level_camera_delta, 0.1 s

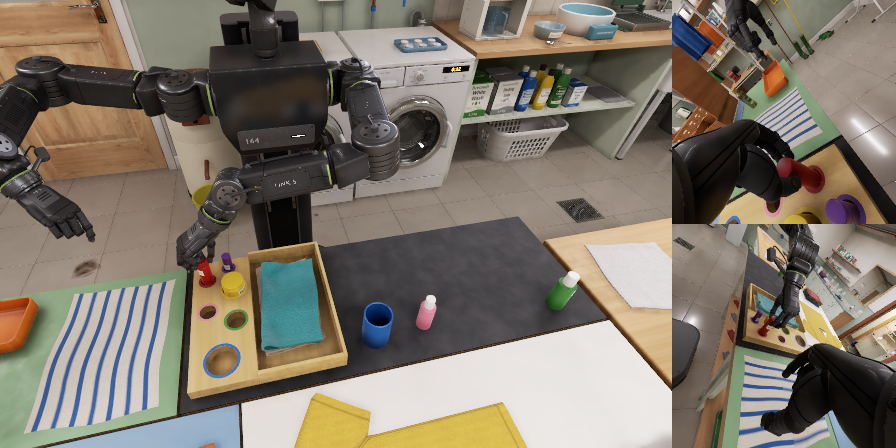R -520 543 538, 0 100 0, 93 0 -37, 33, tips 13 8 104, 13 70 105, 6 37 62, -8 34 55, -18 33 50. L -285 616 528, 2 100 -2, 91 -1 41, 19, tips 13 -22 104, 20 -53 105, 5 -54 105, -8 -36 47, -18 -35 43. Base. Camera 715, 1 69 73, 100 -2 0

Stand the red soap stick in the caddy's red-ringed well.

R500500500500500500499t500499500i500500500m500500500l500500500 L500511500500500500485t501486496i499506498m500509496r500500500l500500500 B500500500
